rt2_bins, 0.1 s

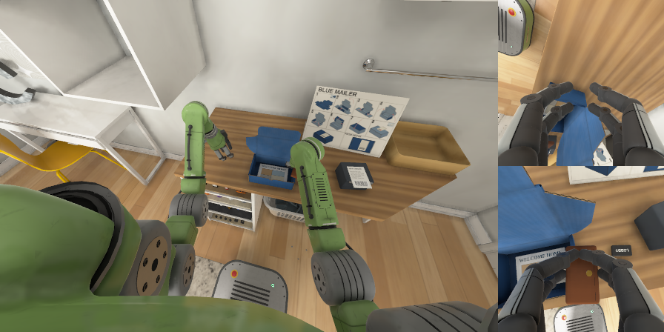R 580 -127 130, 49 -8 -87, -17 -99 0, 0, tips 18 -9 143, 18 4 142, -18 34 146, -18 -32 146. L 564 207 151, 23 -22 -95, 88 46 10, 24, tips 18 20 147, 18 -20 146, -18 -20 146, -18 20 146. Base. Camera 104 -31 725, 57 17 -81, 24 -97 -3

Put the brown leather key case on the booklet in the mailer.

0 128 146 127 129 126 133 231 128 128 128 128 128 128 128 128 128 128 128 128 128 128 128 132 122 107 206 128 128 128 128 128 128 128 128 128 128 128 128 128 128 128
